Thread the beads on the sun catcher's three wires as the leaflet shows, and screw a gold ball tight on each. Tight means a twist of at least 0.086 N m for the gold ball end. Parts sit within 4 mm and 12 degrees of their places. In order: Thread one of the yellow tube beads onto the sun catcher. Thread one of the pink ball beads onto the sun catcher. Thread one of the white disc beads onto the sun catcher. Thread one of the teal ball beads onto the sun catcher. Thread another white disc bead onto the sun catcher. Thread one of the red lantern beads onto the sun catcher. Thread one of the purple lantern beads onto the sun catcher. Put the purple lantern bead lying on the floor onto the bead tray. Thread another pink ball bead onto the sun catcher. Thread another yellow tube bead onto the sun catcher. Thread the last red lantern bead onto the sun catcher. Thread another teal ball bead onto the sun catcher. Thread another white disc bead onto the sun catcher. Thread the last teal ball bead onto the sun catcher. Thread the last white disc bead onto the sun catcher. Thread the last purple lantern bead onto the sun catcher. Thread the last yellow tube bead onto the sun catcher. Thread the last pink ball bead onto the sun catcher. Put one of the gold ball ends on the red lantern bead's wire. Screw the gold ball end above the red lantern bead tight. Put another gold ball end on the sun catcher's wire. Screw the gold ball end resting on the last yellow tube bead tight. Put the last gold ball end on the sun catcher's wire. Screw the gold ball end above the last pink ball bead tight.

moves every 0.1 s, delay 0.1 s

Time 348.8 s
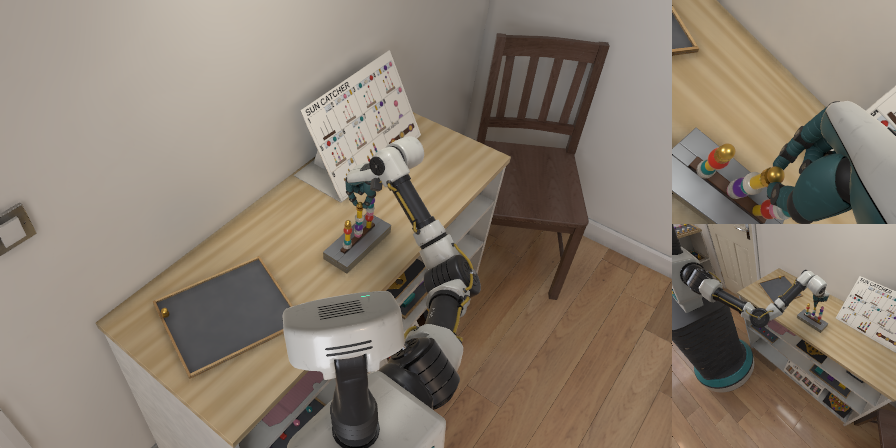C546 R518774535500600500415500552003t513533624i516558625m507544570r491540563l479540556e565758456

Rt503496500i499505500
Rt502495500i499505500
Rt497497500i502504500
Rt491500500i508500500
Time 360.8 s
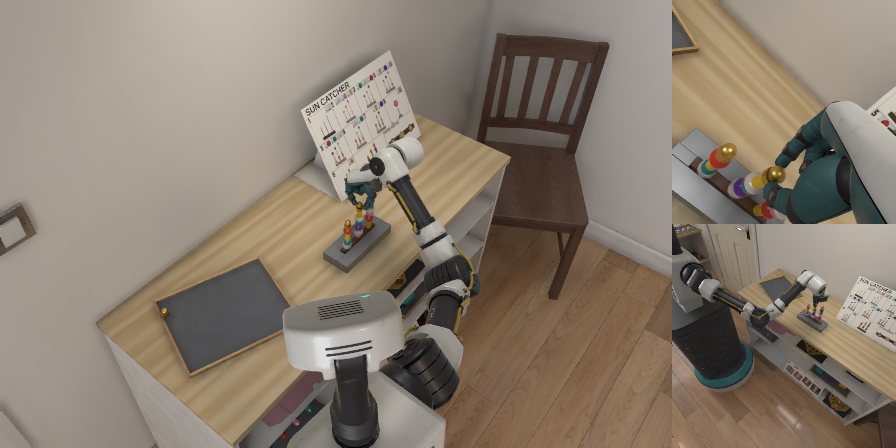C546 R518774534500600500415501552008t516530624i515563626m507544570r491540563l479540556e565758456

Rt489502500i511498500
Rt487506500i511495500
Rt492507500i507493500
Rt500509500i501492499
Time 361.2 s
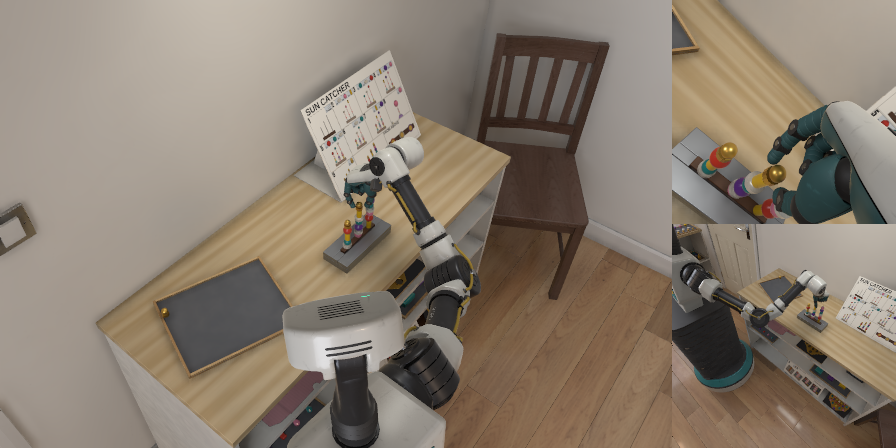C546 R518774534501600500415501552005t504532624i527560625m507544570r491540563l479540556e565758456

Rt506510499i496490498
Rt508510499i494490497
Rt508505499i496493498
Ri496494498
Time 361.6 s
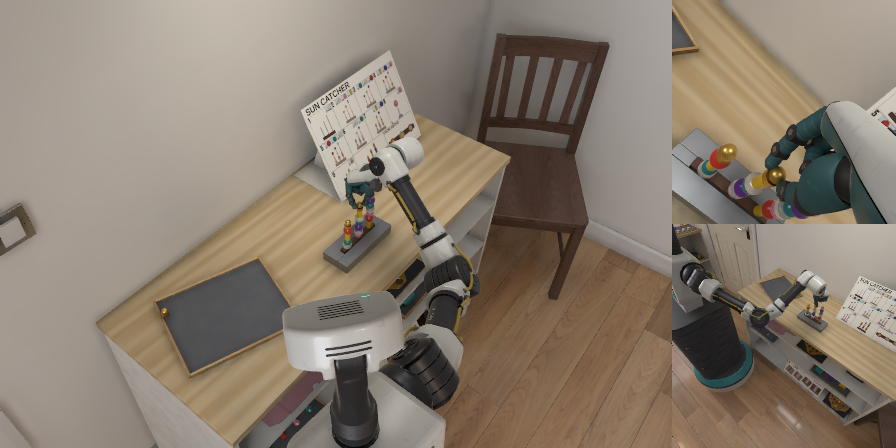C546 R518774534500600500415501552000t505539624i525555625m507544570r491540563l479540556e565758456

Rt509505499
Rt509506498i496494497
Rt510507498i496494497
Rt510507497i496493496
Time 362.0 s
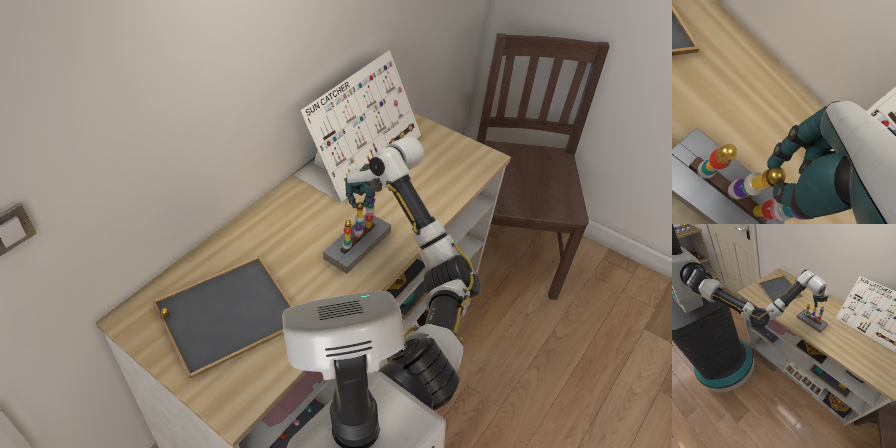C546 R518774534500600500415501552000t508535624i522557626m507544570r491540563l479540556e565758456

Ri496492497
Rt508509497
Rt507510497
Rt503499500i498502500
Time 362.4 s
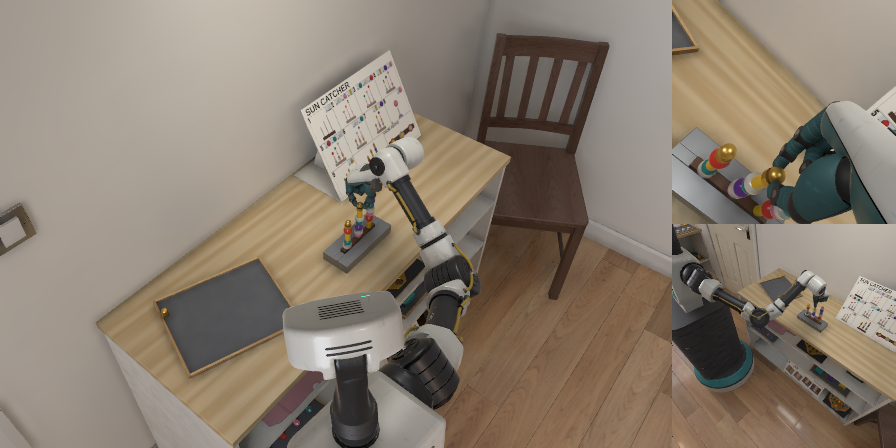C546 R518774535500600500415501552003t513533624i517559626m507544570r491540563l479540556e565758456

Rt502496500i498505500
Ri499505500
Rt497497500i504503500
Rt490501500i509499500
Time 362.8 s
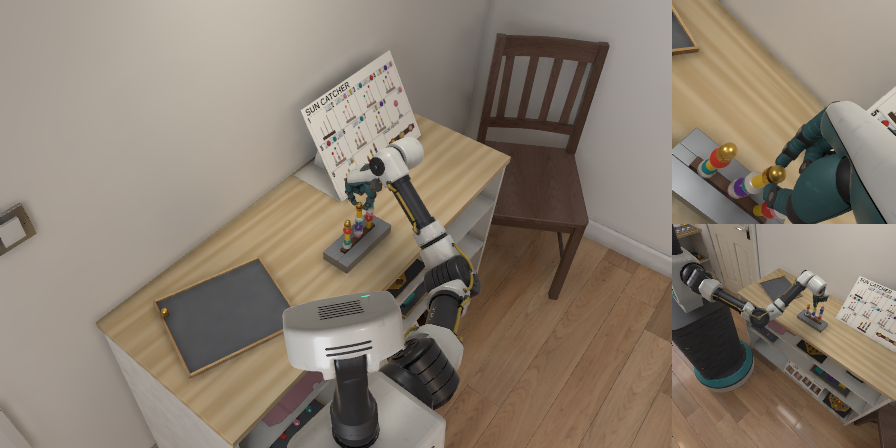C546 R518774534500600500415501552009t516530624i515563626m507544570r491540563l479540556e565758456

Rt487505500i512496500
Rt490507500i509494500
Rt497508499i503493499
Rt504509499i497491498
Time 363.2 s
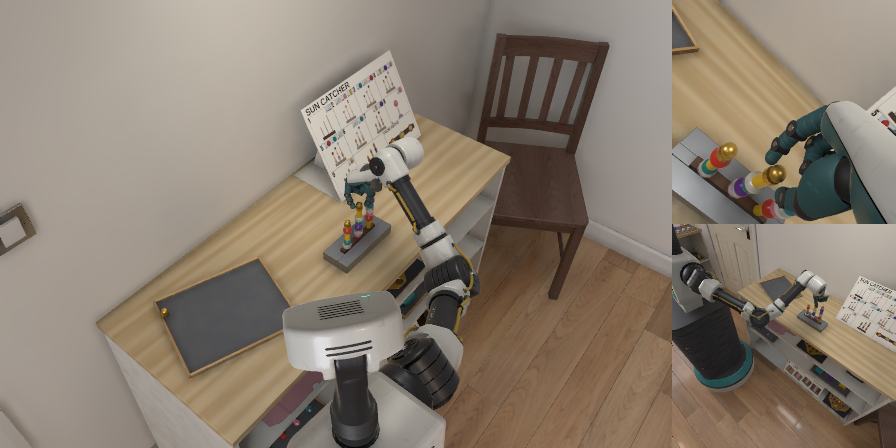C546 R518774534501600500415501552003t503534624i528559626m507544570r491540563l479540556e565758456

Rt508510498i495489497
Rt509505499i496493498
Ri496494498
hold
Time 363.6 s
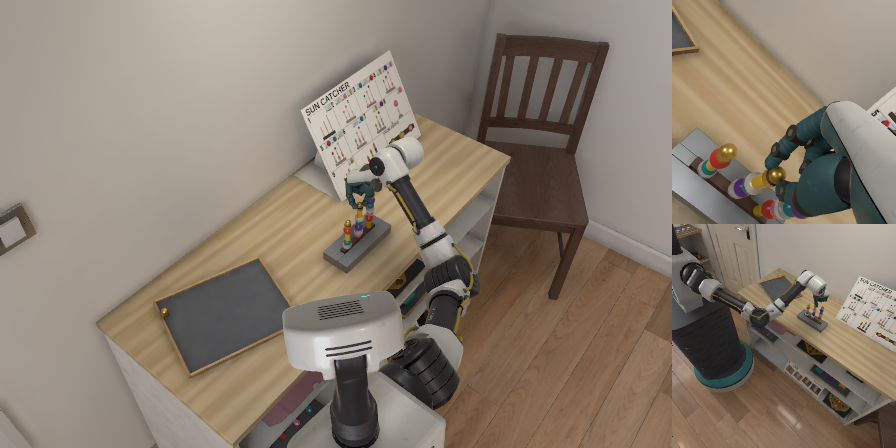C546 R518774534500600500415501552000t506538624i525555625m507544570r491540563l479540556e565758456

Rt508506498i496494497
Rt509507498i496494497
Rt509507498i495494497
Rt510508497
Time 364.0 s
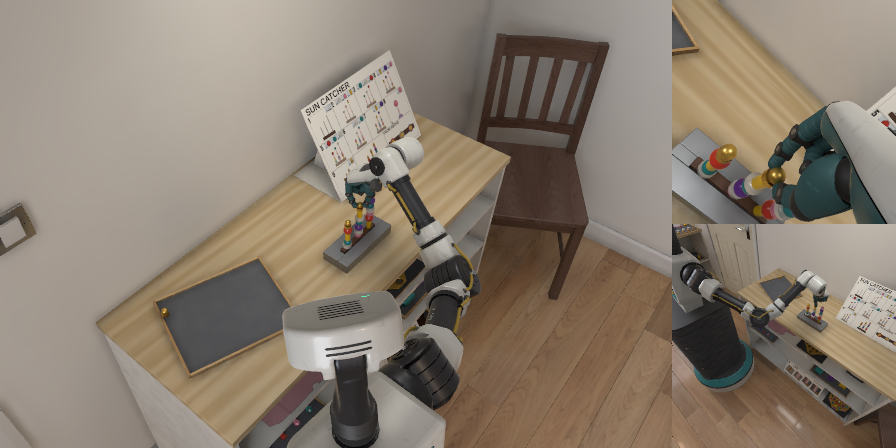C546 R518774534500600500414500552001t509535624i521557625m507544570r491540563l479540556e565758456

Ri497492497
Rt508510497
Rt504500500i498501500
Rt502497500i498504500
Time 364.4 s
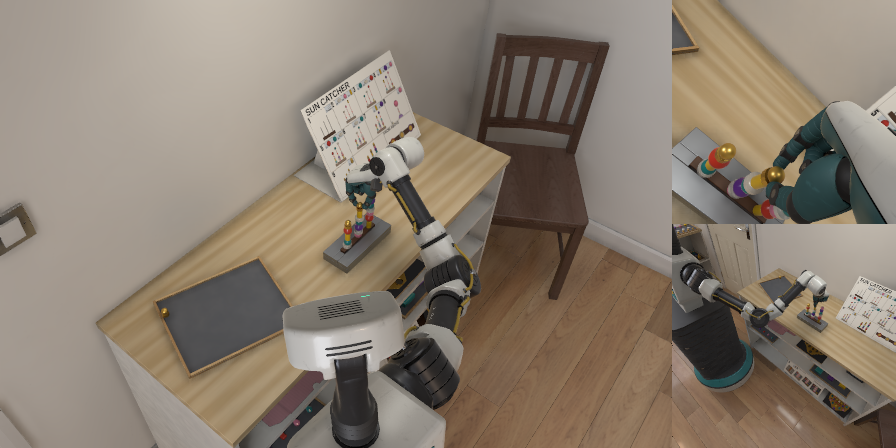C546 R518774535500600500415500552003t514533624i517558625m507544570r491540563l479540556e565758456

Rt502496500i499505500
Rt498497500i501504500
Rt493499500i507501500
Rt488503500i511497500
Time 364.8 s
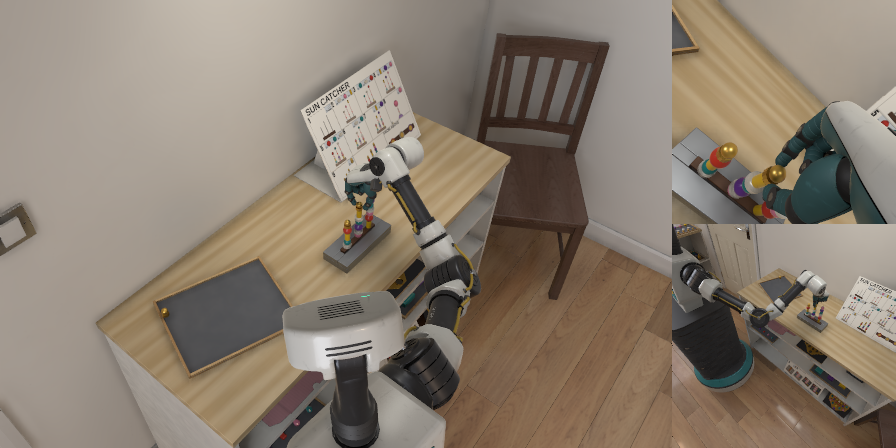C546 R518774534500600500415501552010t515529624i516564626m507544570r491540563l479540556e565758456

Rt488506500i511494500
Rt494507499i506493499
Rt501509499i499492499
Rt507510499i495490498
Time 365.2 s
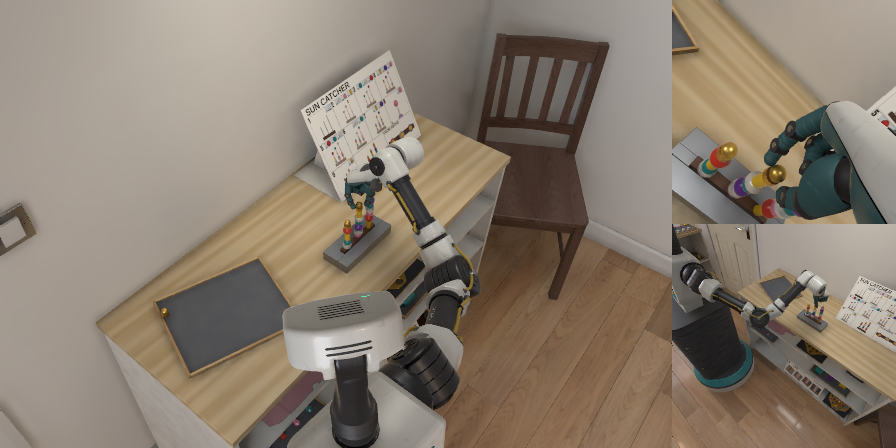C546 R518774534501600500415501552001t503535624i528557625m507544570r491540563l479540556e565758456

Rt508510499i495490498
Rt508505500i496494498
Rt508505499
Rt509505498i496494497
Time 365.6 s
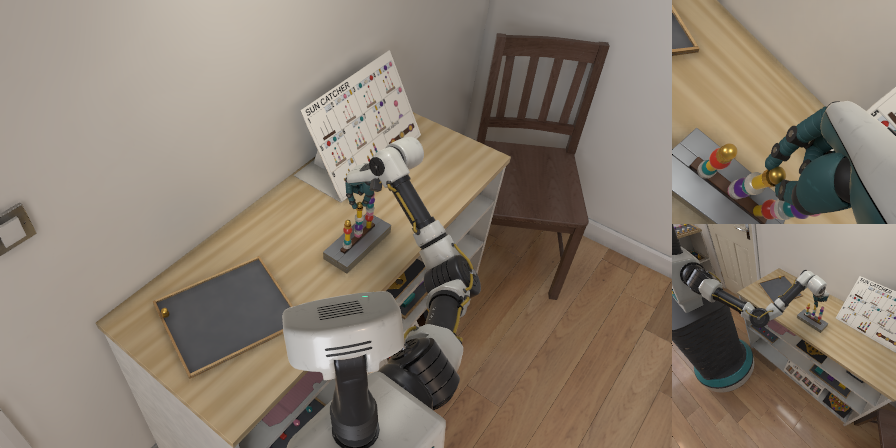C546 R518774534500600500415500552000t505538624i525555626m507544570r491540563l479540556e565758456

Rt509505498i496494497
Rt509506498i495493497
Rt510508497
Ri496492497
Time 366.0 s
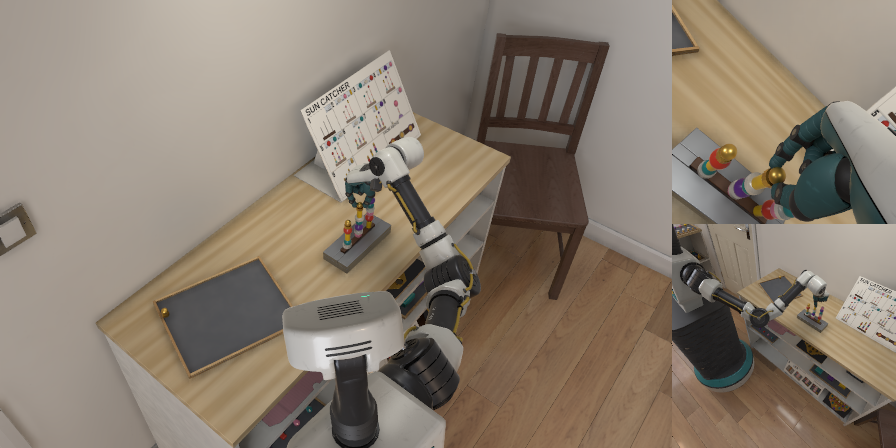C546 R518774534500600500414500552002t509534624i520558626m507544570r491540563l479540556e565758456

Rt509510497
hold
Rt503498500i499503500
Rt502496499i499506500
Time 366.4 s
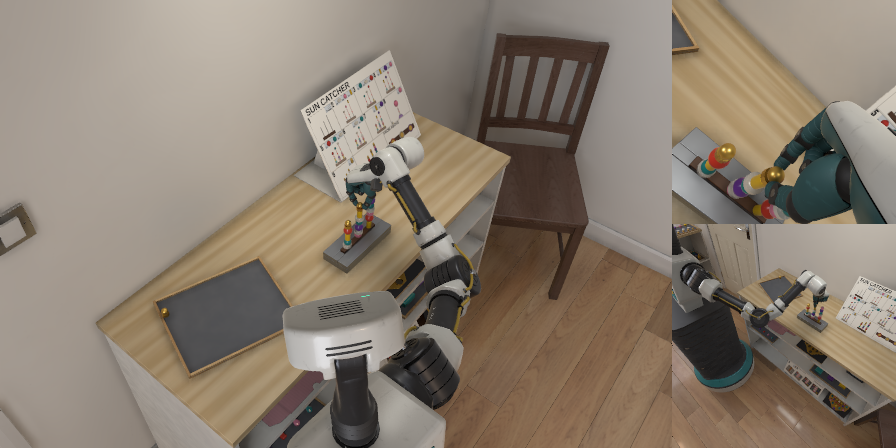C546 R518774535500600500415500552004t515533624i516559626m507544570r491540563l479540556e565758456

Rt500496500i500505500
Rt495498500i505503500
Rt489502500i510498500
Rt487505500i512495500
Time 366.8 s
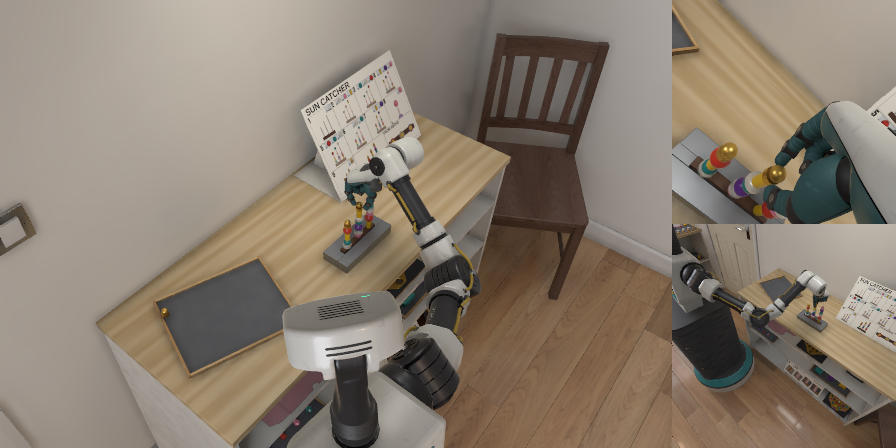C546 R518774534500600500415501552010t513529624i518564626m507544570r491540563l479540556e565758456

Rt491507500i508493500
Rt498508499i502493499
Rt505510499i496491498
Rt508510498i494490497
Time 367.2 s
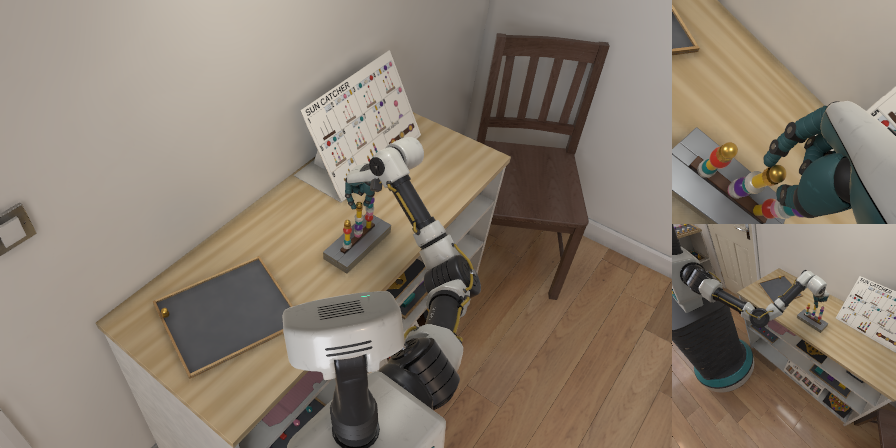C546 R518774534501600500415501552000t503535624i528557626m507544570r491540563l479540556e565758456

Rt509505500i496493498
Rt508505499i497494498
Rt509505499i497494498
Rt509505498i496494497
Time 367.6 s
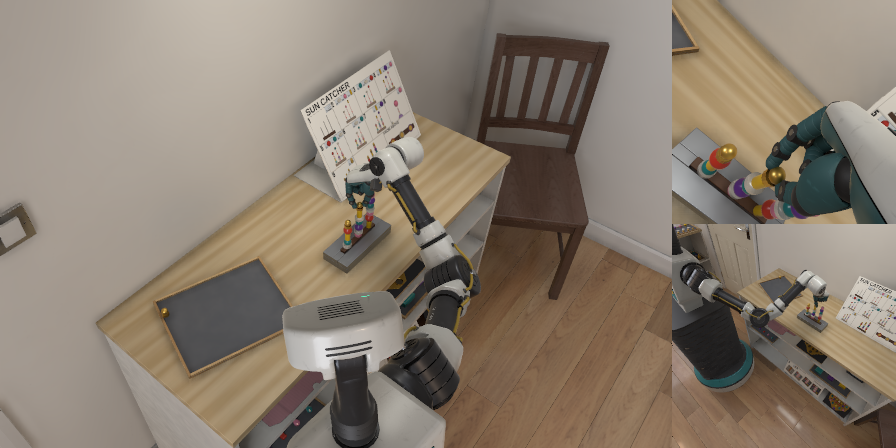C546 R518774534500600500415500552000t506537624i525556626m507544570r491540563l479540556e565758456

Rt509506498i495494497
Rt510507497
Rt510508497i496492497
Rt509509497
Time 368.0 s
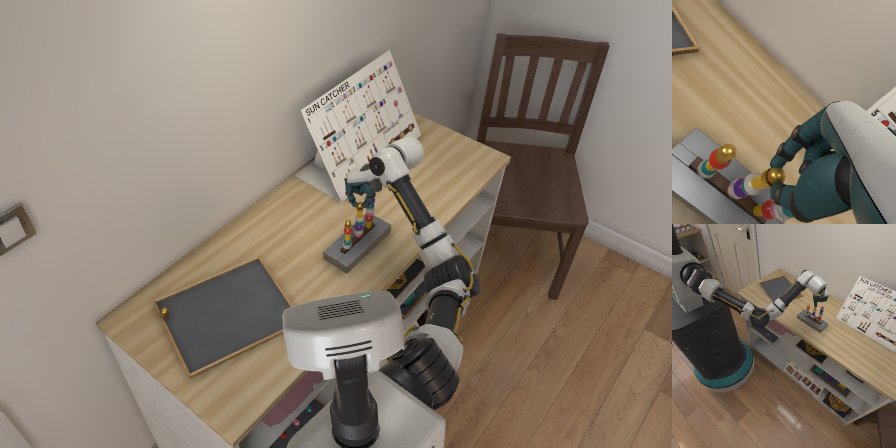C546 R518774535500600500415501552002t510534624i520558626m507544570r491540563l479540556e565758456

Rt508510497
Rt504499500i498502500
Rt503496500i499505500
Rt502496500i499506500
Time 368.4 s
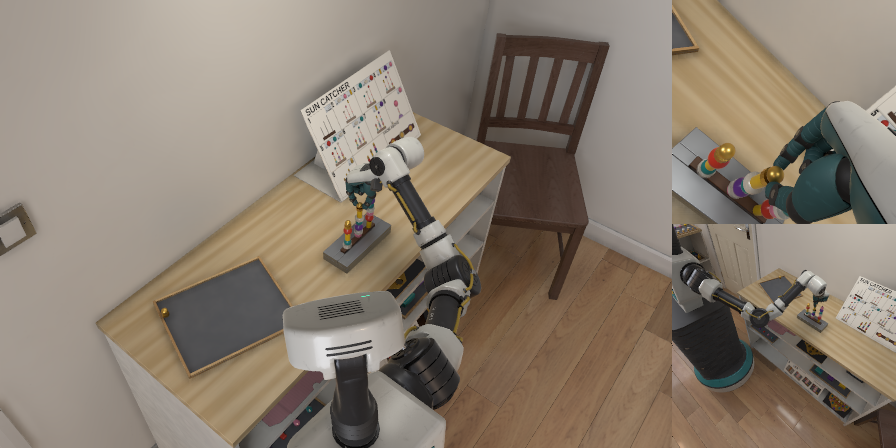C546 R518774535500600500415500552005t515532624i516559626m507544570r491540563l479540556e565758456

Rt497497500i502504500
Rt491500500i508500500
Rt487504500i511496500
Rt489507500i511494500
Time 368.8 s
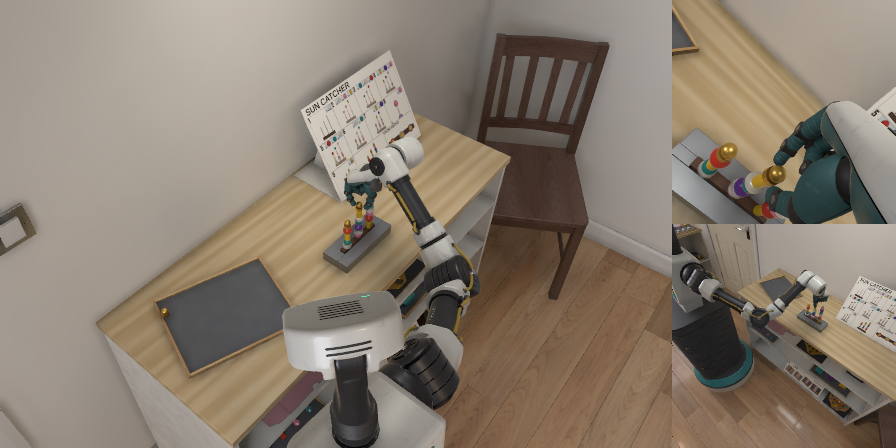C546 R518774534500600500415501552010t510529624i521563626m507544570r491540563l479540556e565758456

Rt495508499i504493499
Rt503509499i499491498
Rt508510498i495490497
Rt509506499i495492498
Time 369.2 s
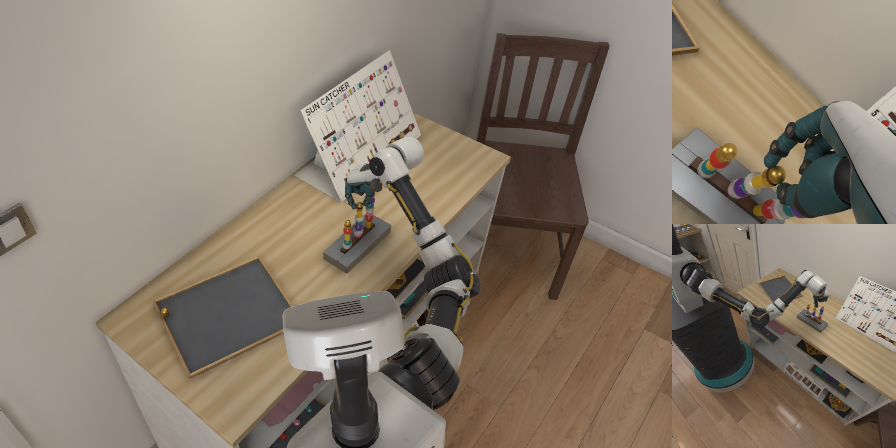C546 R518774534500600500415501552000t504538624i527555625m507544570r491540563l479540556e565758456

hold
Rt508505499i496494498
Rt508506499i496494498
Rt509506498i495494497
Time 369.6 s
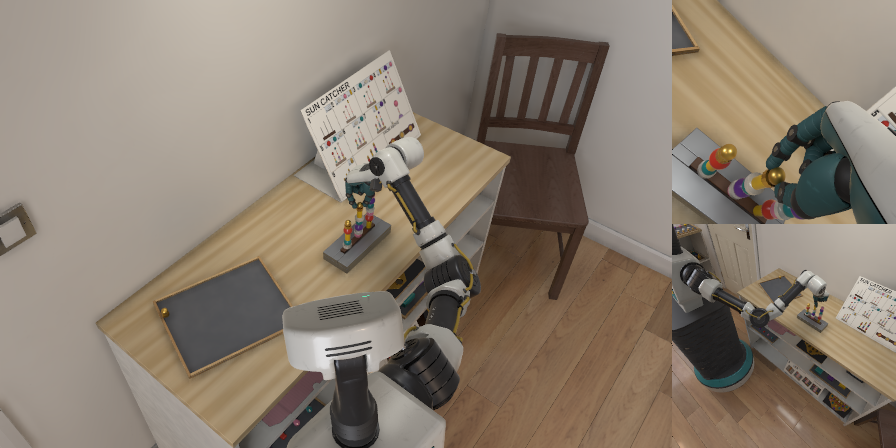C546 R518774534500600500414500552000t506536624i524555626m507544570r491540563l479540556e565758456

Rt510507498
Rt510508497i496493497
Rt509509497i497492497
Rt508510497
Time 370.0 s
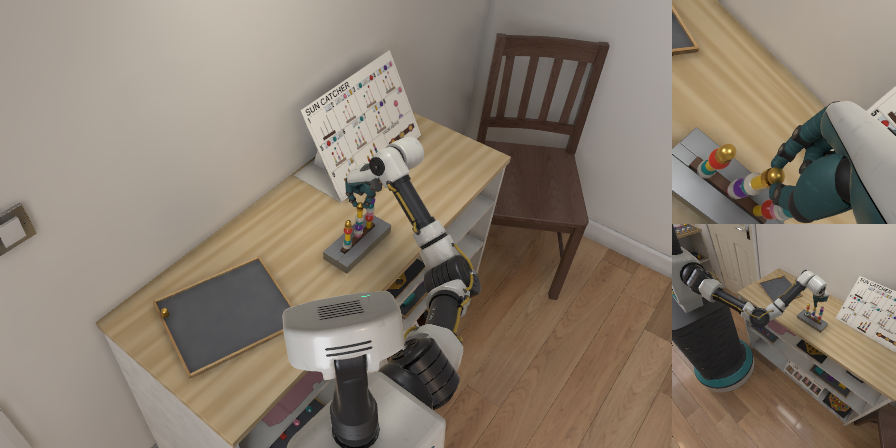C546 R518774535500600500415500552003t511533624i518558626m507544570r491540563l479540556e565758456

Rt504500500i498501500
Rt503498499i499504500
Rt503496499i499506500
Rt500497500i501504500
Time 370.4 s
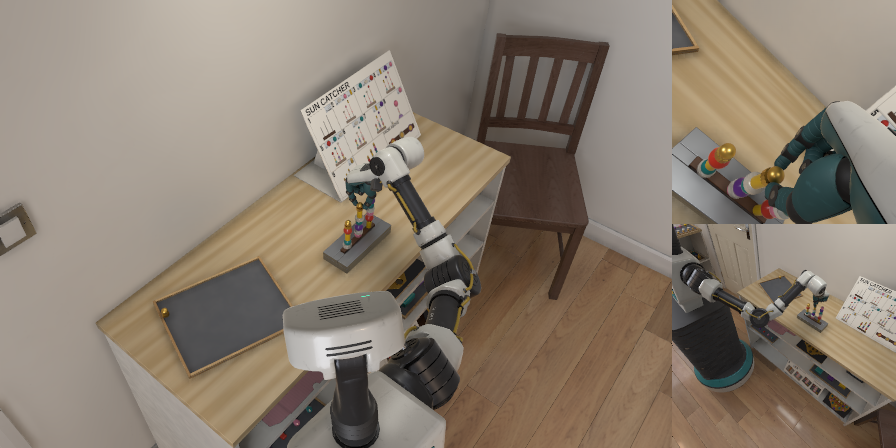C546 R518774535500600500415501552006t515531624i515561626m507544570r491540563l479540556e565758456

Rt494499500i506502500
Rt488502500i510497500
Rt487506500i511495500
Rt492507500i507493500
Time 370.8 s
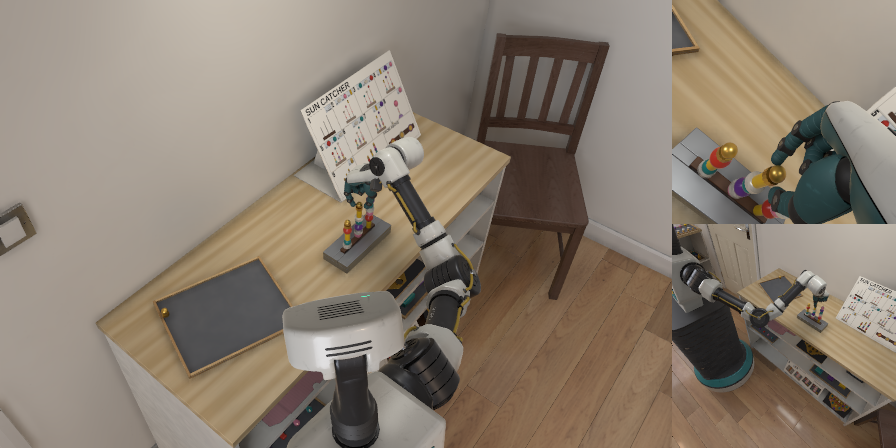C546 R518774534500600500415501552008t508530624i523562626m507544570r491540563l479540556e565758456

Rt500508500i501492499
Rt506510499i496490498
Rt509510499i495490497
Rt508505499i496494498
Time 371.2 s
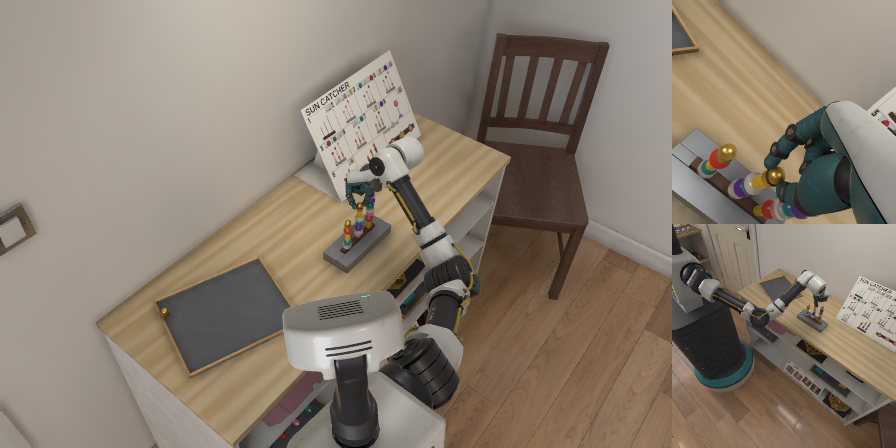C546 R518774534500600500415501552000t505538624i526555625m507544570r491540563l479540556e565758456

Rt508505499
Rt509505498i496494497
Rt509506498i496494497
Rt510506498i495494497
